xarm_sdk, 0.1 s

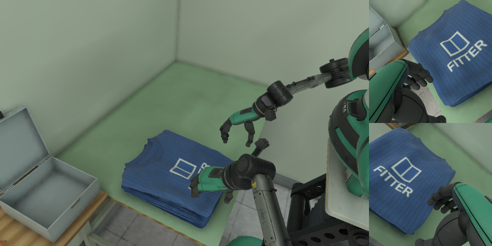R 317 -118 193, -11 10 -99, 99 12 -10, 63, tips 15 8 124, 21 85 125, 4 85 126, -13 86 122, -28 88 109. L 313 121 189, -11 -10 -99, -99 13 10, 63, tips 15 -8 124, 21 -86 125, 4 -86 125, -12 -86 122, -28 -88 109. Base. Camera 244 564 792, 29 -72 -63, -90 -43 8
right.set_servo_cartesian([317.2, -118.4, 193.3, -174.5, -6.2, 96.4])
right.set_gripper_position(555)
right.move_thumb(14.6, 7.8, 124.2)
right.move_index(21.0, 85.5, 125.4)
right.move_middle(4.3, 85.4, 125.5)
right.move_ring(-12.6, 85.5, 122.0)
right.move_little(-27.9, 87.7, 109.2)
left.set_servo_cartesian([312.5, 121.2, 189.4, 174.3, -6.4, -96.7])
left.set_gripper_position(557)
left.move_thumb(14.9, -7.9, 124.3)
left.move_index(20.8, -85.6, 125.3)
left.move_middle(4.0, -85.9, 125.0)
left.move_ring(-12.4, -86.3, 121.8)
left.move_little(-27.5, -88.0, 109.0)
base.move(0.0, 0.0, 0.0)

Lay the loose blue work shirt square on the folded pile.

right.set_servo_cartesian([325.3, -125.4, 209.9, -174.4, -6.2, 96.5])
right.set_gripper_position(554)
right.move_thumb(14.9, 7.1, 124.1)
right.move_index(20.6, 86.0, 125.0)
right.move_middle(3.9, 85.7, 125.4)
right.move_ring(-12.6, 85.7, 122.0)
right.move_little(-27.3, 88.0, 109.3)
left.set_servo_cartesian([321.1, 127.8, 206.1, 174.3, -6.4, -96.8])
left.set_gripper_position(555)
left.move_thumb(14.8, -7.1, 124.2)
left.move_index(20.7, -85.5, 125.3)
left.move_middle(4.0, -86.3, 125.2)
left.move_ring(-12.4, -87.1, 121.6)
left.move_little(-27.4, -88.5, 108.9)
base.move(0.0, 0.1, 0.0)
